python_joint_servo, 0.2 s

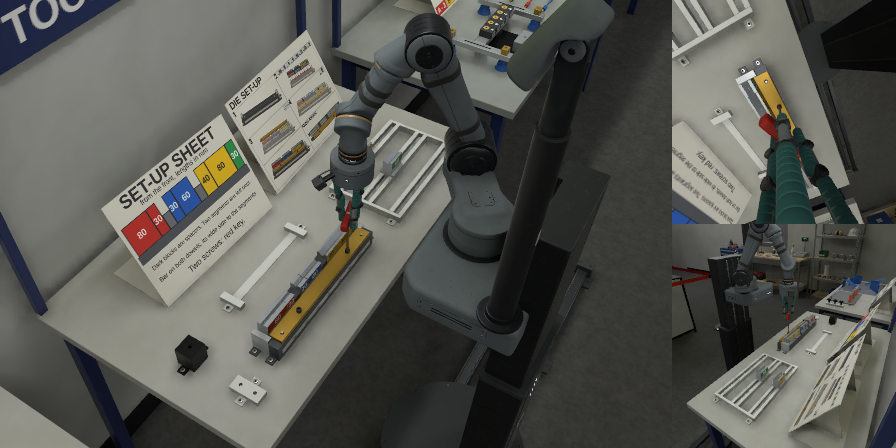R joints 53 -83 17 136 -8 31 95, 376 4 1040, 0 0 -100, -96 -29 0, 27. Torso joints 885. Base. Camera -223 1033 2295, 36 -58 -73, -85 -53 0
arm.servo_j([0.925, -1.451, 0.296, 2.372, -0.132, 0.544, 1.652])
arm.gripper.move(0.027)
torso.move(0.885)
base.move(0.000, 0.000, 0.000)

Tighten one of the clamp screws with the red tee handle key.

arm.servo_j([0.956, -1.491, 0.314, 2.346, -0.139, 0.553, 2.133])
arm.gripper.move(0.017)
